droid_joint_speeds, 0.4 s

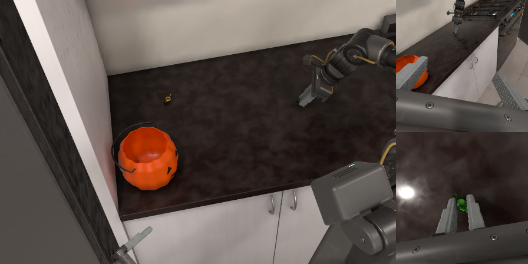R joints 54 94 -64 90 -53 16 -114, 433 -649 26, 45 21 -87, 42 -91 0, 17. L joints 62 51 -31 134 -53 24 -113, 392 105 272, -4 -96 -29, -89 16 -42, 110. Torso joints 716. Camera 52 378 1160, 40 -50 -77, -82 -57 -7

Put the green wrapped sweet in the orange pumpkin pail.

[0.27, -0.15, 0.51, 0.25, -0.74, -0.26, 0.39, 0.88, 0.00, -0.01, -0.01, -0.01, 0.00, 0.00, 0.00, 0.00, 0.000]
